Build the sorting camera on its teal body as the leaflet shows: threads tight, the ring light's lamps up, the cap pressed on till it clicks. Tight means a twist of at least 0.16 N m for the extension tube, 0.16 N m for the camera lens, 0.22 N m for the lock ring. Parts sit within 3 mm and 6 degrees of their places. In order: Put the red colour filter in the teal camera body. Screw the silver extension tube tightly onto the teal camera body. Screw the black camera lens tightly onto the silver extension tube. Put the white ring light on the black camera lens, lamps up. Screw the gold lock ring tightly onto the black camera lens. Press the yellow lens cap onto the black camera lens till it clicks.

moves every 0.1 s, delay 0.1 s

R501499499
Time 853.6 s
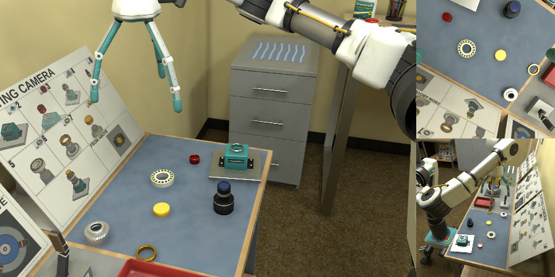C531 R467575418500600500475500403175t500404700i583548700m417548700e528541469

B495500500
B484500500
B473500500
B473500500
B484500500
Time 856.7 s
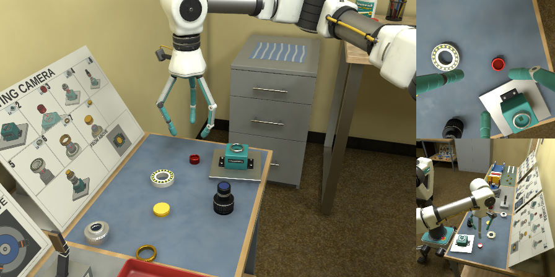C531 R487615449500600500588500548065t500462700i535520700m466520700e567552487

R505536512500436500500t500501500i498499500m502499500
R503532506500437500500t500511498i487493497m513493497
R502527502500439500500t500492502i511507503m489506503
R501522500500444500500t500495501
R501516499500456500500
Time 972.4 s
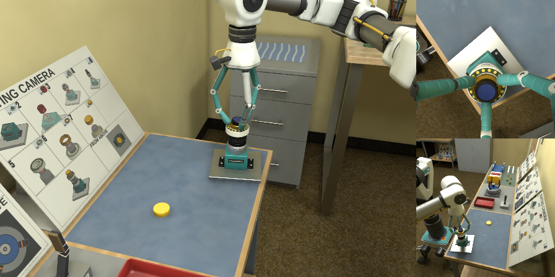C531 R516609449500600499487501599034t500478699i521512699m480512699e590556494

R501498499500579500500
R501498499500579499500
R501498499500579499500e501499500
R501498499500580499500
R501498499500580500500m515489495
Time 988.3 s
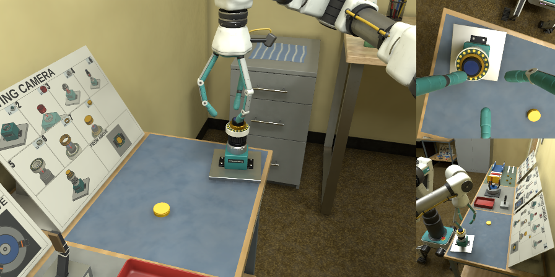C531 R508600441500600500452499412058t500465699i531518699m470518699e581550492

R436516438e424497467
R435532436e425506462
R437550438e432514461
R443562443
R454568454
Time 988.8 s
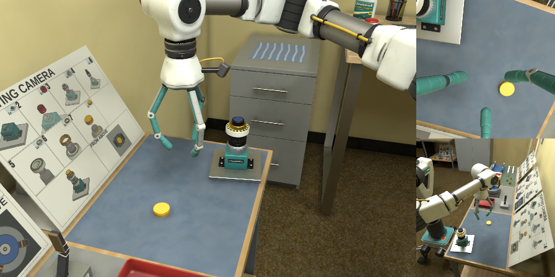C531 R483610418501600500452500412058t500465699i531518699m470518699e550549478

R465567465
R480556479
R491543489
R498525496
R500512499
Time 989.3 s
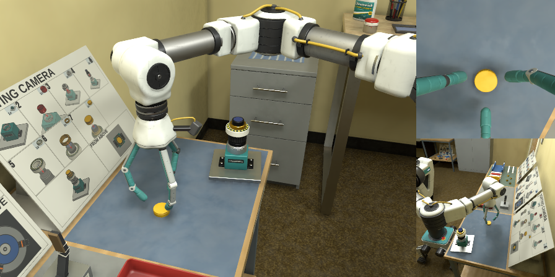C531 R471633406500600500452500412058t500465699i531518699m470518699e536559468

hold
hold
hold
R501502499t500502500i499499500m502499500
R501505498t500504500i497498500m504498500
R501508498
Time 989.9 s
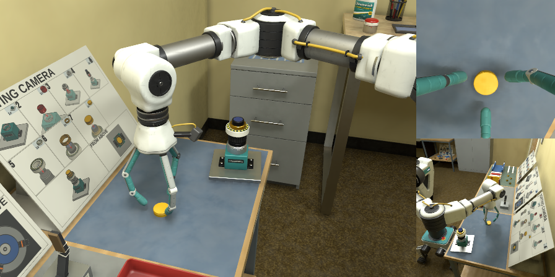C531 R471636406500600500452500412057t500465699i531518699m470518699e536561468

R501510498t500504500i497498500m504498500
R501510499t500504500i497498500m504498500
R501508499i497498500
Ri497498500
R500501499t500504499i495497499m505497499
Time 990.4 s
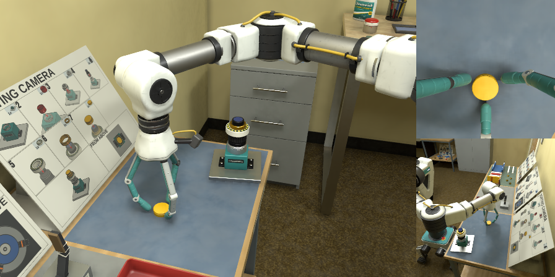C531 R471640406500600500452500412045t500472699i526515699m476514699e536563468

Rt500501501i499500501m500500501
Rt500503501i497498501m503498501
R501499499t500503501i497498501m503498501
Rt500505500i496497500
R501499499t500506500i495497500m505497500
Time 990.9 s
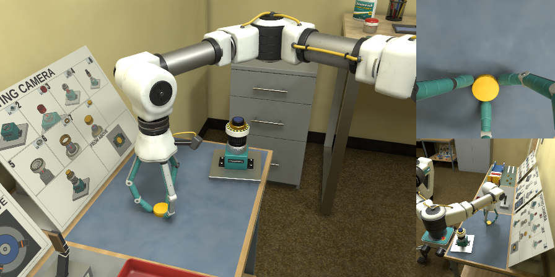C531 R471640406500600500452500412036t500475700i522512700m480512700e536563468

Rt500505498i494497498m506496498
Rt500511496i486492495m515491494
Rt500517494i478487491m523486491
Rt500518495i476486491m524486491
Rt500517495
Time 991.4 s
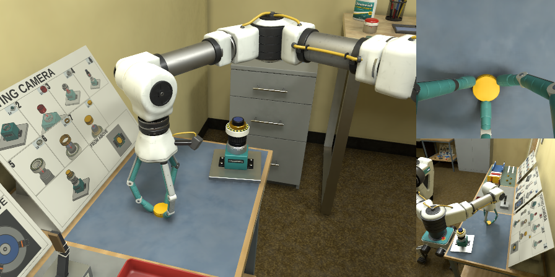C531 R471640406500600500452500412031t500478699i520511699m481511699e536563468

Ri477487491m523487491
hold
hold
R501489499
R502477500
R509457507
